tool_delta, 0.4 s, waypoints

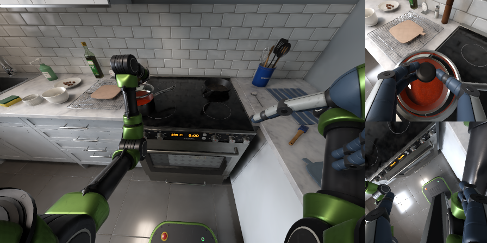R 211 176 139, -6 96 27, 85 19 -50, 126, tips 0 -75 146, 12 74 147, -12 74 147. L -259 329 644, -45 68 58, 82 7 56, 29, tips 0 26 144, 12 -21 146, -12 -21 146. Camera 1431, 0 70 71, 100 0 0

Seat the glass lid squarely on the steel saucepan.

R500501500500500500500 L502496503501500499485t500473489i500523491m500518493
